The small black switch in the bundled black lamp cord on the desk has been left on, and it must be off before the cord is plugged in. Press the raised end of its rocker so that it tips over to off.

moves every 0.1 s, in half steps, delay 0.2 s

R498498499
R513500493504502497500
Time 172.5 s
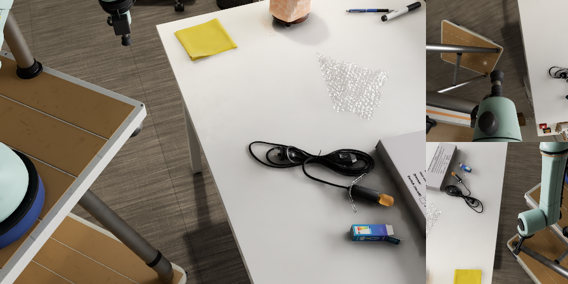C552 R447663446500600504598500518040e458535391

R539502482507506495500
R563504470511510492500
R583504462513514489500
R590504456514514487500e511490470
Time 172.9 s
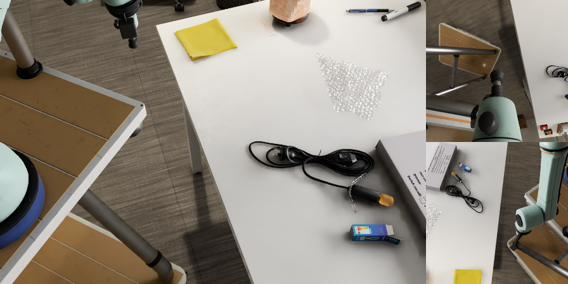C552 R453664444502600507599497515040e458534390

R592506453514514487500e556506443
R593508451513514489500
R594508454514514487500
R592508453512514486500
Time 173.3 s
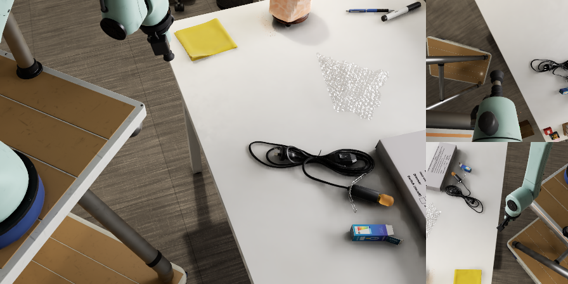C552 R473666434513598516599486503040e462532382

R592508453510514485500
R591510455511512483500
R594512454511512483500
R592512453508510484500
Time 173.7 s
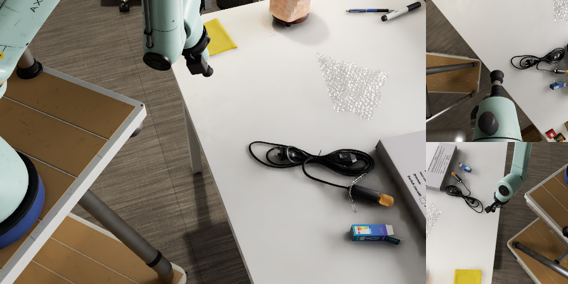C552 R494668423525594522597476491040e479539365

R591512455506510483500
R591516455506510485500
R591518455506512488500
R590520456505514491500
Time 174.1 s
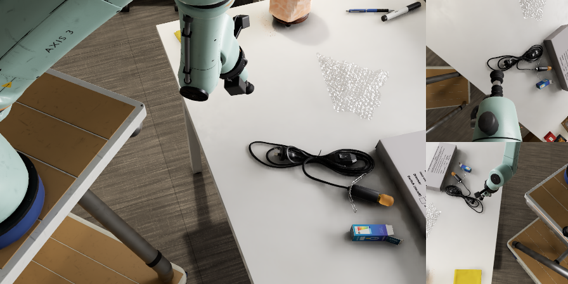C552 R515671413538589525592465482040e489548349

R591522459502514496500
R590526461500514500500
R589532463500514500500
R586538468498514499500
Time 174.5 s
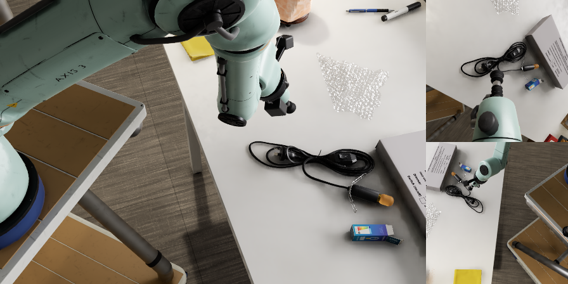C552 R535676404545587523588462472040e495556340

R579542473498512499500
R562542485501508498500
R541538494
R525526499
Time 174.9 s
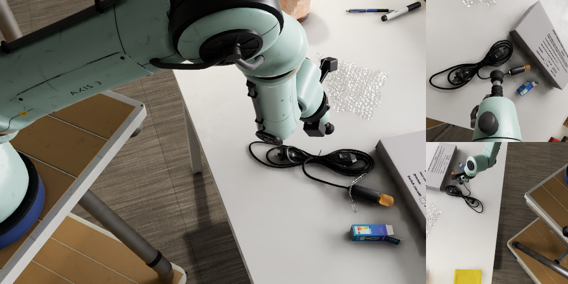C552 R554685397547587517585462464040e500565340

R511512501
R502504501
hold
hold
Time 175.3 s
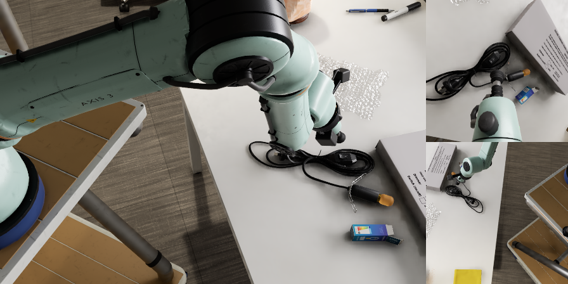C552 R559691397547586518585462463040e503573340

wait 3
R497494501
hold
hold
R497500501
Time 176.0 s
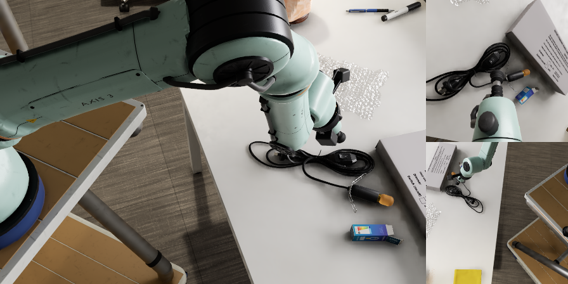C552 R559691397547586518584461463040e503573340

R501510503
R506524505
R510536507
R512544508
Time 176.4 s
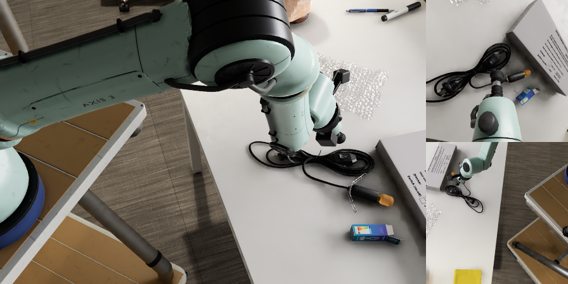C552 R560692397547586518584461463040e504574340

R513548509
R515546510
R513536509
R510526507
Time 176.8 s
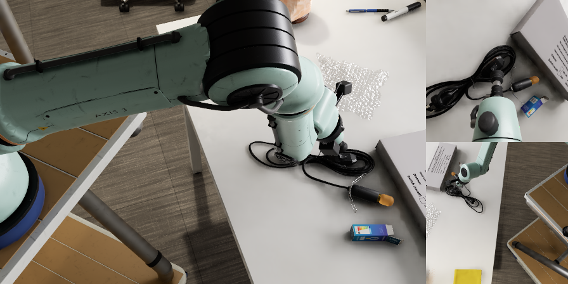C552 R563703399547586517584462463040e507583342

R509518505
R508514502
R505512503
R505510503
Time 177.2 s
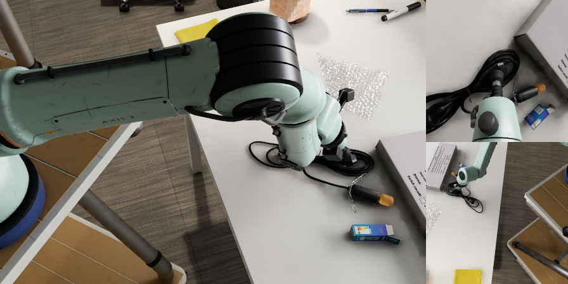C552 R566709400547586518584461463040e508591344

R504506502
hold
hold
hold
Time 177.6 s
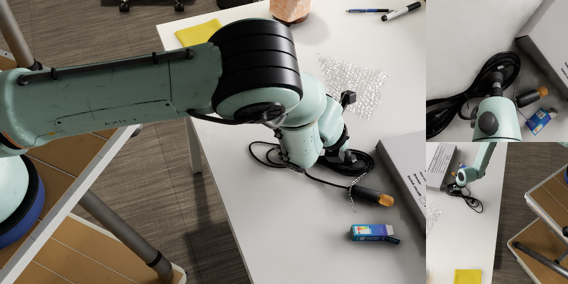C552 R567711401547586518584461463040e508593345

R490490497
R482476495
R475456492
R468438488
R460426486
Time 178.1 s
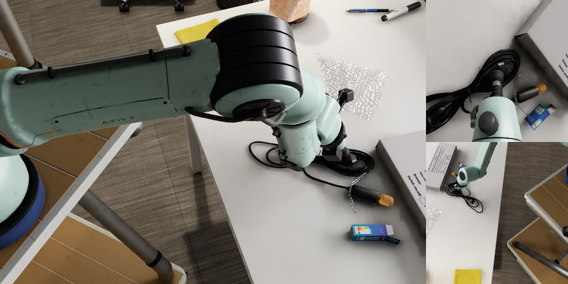C552 R564708400547586518584461463040e508591344

R458422485
R463432485
R470444489
R479462493
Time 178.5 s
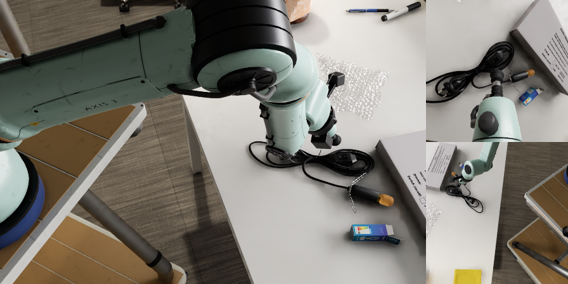C552 R556692397548586518584461463040e504576339

R487478495
R494490499
R497494501
hold
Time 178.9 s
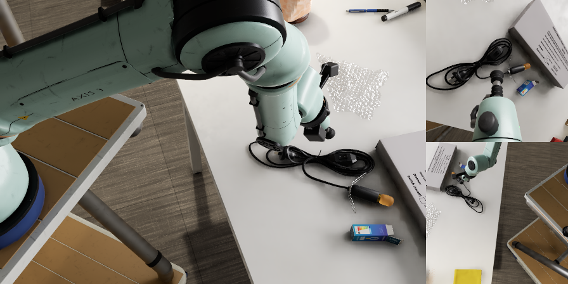C552 R552685396547586518584461463040e501567338

hold
hold
hold
hold
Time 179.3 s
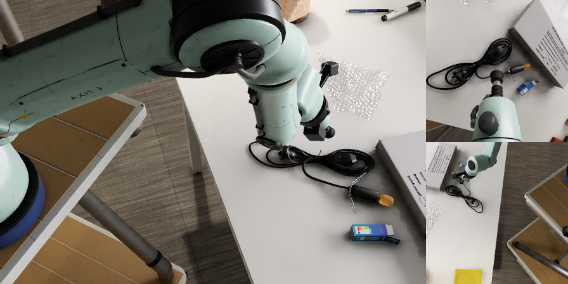C552 R552685396547586518584461463040e501566338

hold
hold
hold
hold
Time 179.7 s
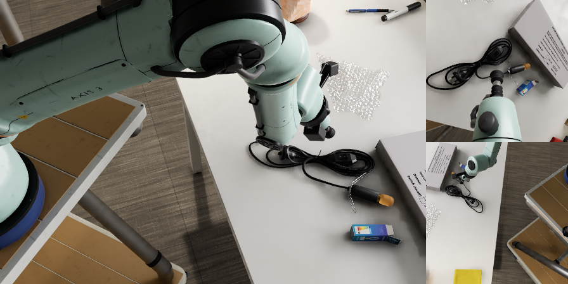C552 R552685396547586518584461463040e501566338

done
